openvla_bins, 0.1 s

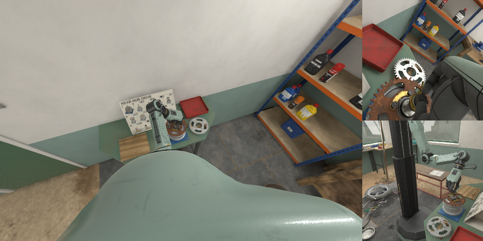R -38 12 933, 0 54 84, 98 -18 12, 8, tips 22 37 129, 24 75 131, 8 52 89, -13 48 79. Base. Head -14 58. Camera 993, 0 -53 -85

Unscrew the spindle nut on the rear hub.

128 128 128 128 126 125 11 128 126 128 128 128 128 128 128 128 128 128 128 128 128 128 128 128
